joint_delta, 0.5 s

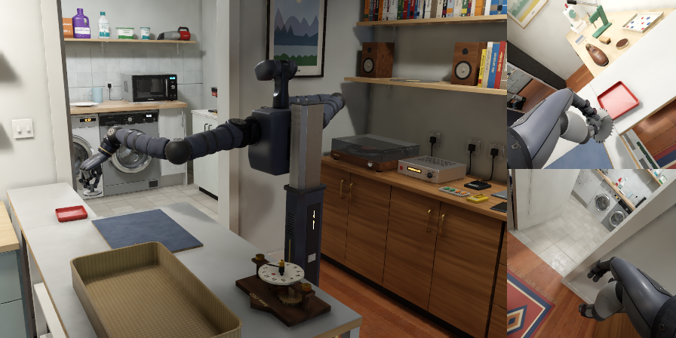R joints 126 69 -115 137 70 -73 71, 437 -240 193, 0 0 -100, 100 0 0, 52, tips 15 13 125, 24 80 125, 6 80 126, -10 40 66, -22 39 60. L joints 105 106 -99 91 53 -78 66, 329 747 133, 1 0 -100, -20 -98 0, 5, tips 15 -34 124, 23 -51 125, 7 -58 125, -10 -42 56, -22 -42 51. Torso joints 640. Base. Camera -1427 1394 666, 74 -62 -25, -64 -77 1

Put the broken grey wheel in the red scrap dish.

R500500500500500500500501t500501500i500500500m500500500r500500500l500500500 L482438461395520571496495t500493498i500501500m499506497r500501500l500500500 B500500500
